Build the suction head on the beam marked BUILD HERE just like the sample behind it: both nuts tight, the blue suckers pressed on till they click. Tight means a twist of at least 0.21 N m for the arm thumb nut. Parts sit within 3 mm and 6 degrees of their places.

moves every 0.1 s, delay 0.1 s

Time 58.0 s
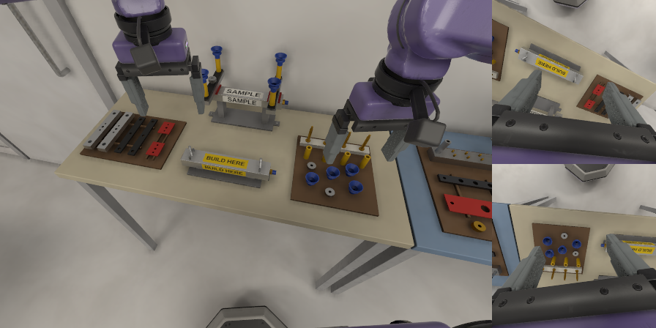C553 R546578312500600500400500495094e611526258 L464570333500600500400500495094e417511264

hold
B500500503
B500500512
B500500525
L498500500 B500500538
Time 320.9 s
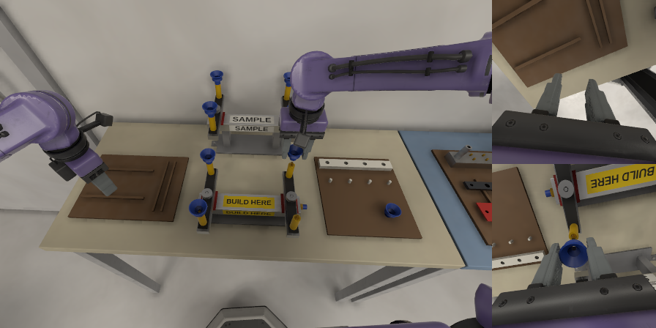C553 R528614342500600500400500505039e584527288 L414619322500600500580500440038e366570253

hold
R500500500
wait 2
R500501499
R500502498
R500502497
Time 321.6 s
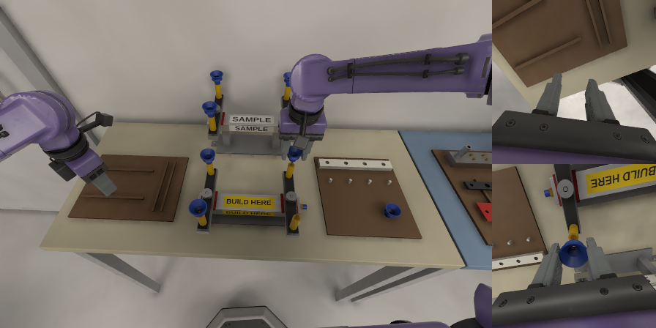C553 R528614342500600500400500504039e584528288 L414619322500600500580500440038e366570253

R500503497
R500504498
R500506498
R500507499
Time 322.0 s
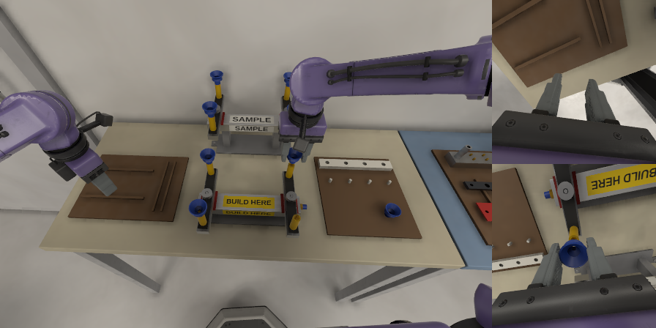C553 R528615341500600500400500505039e584527288 L414619322500600500580500440038e366570253

R500507499
R500507500
R500507500
R500507500
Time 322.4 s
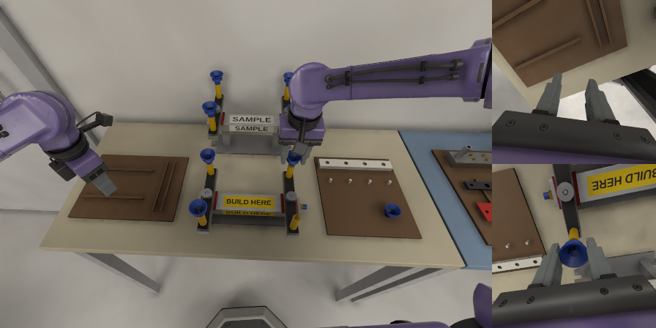C553 R528618341500600500400500505039e584528288 L414619322500600500580500440038e366570253

R501507500
hold
hold
R500501500
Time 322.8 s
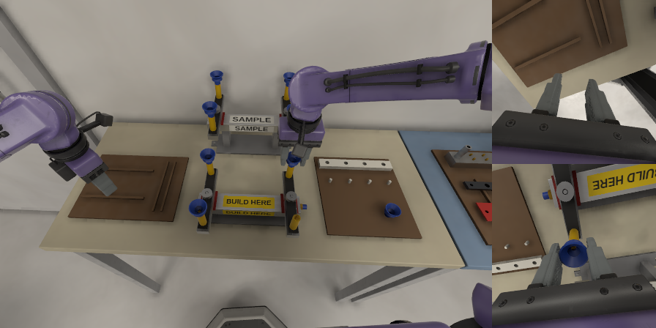C553 R528619341500600500400500504039e584529289 L414619322500600500580500440038e366570253

R500499500
hold
hold
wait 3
R500499500500500500515
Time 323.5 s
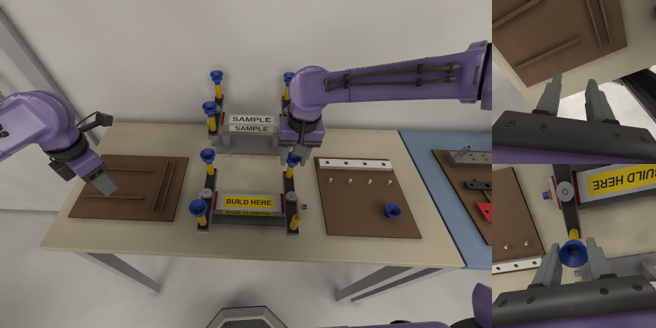C553 R528619341500600500400500504039e584528289 L414619322500600500580500440038e366570253

R500499500500500500511
hold
hold
R500497500
R500491500
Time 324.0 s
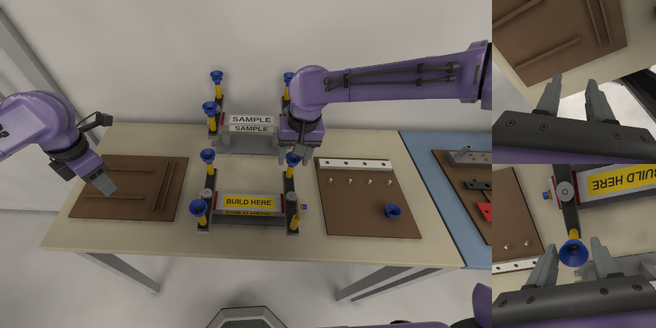C553 R528619341500600500400500504050e584528289 L414619322500600500580500440038e366570253

R500480500
R501467499e505491489
R505464498e509491486
R513470495e515493485
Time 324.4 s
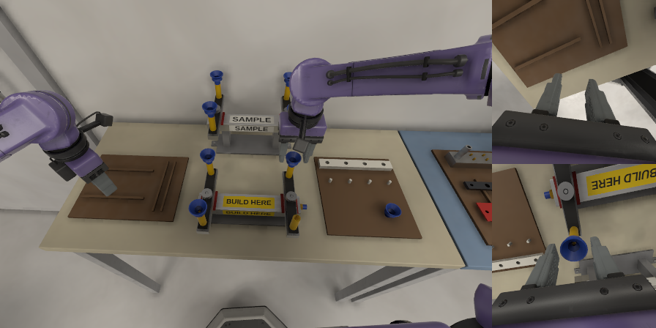C553 R528614341500600500400500505050e584527287 L414619322500600500580500440038e366570253

R525486492
R540504488
R551518485
R560526482e547516476
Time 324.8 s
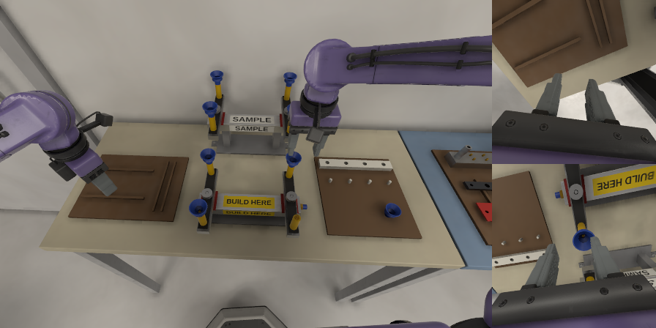C553 R534608339500600500400500505050e590525282 L414619322500600500580500440038e367570253

R563529480e550521473
R565531479e551525470
R565531479e548528468
R565532479e546532465
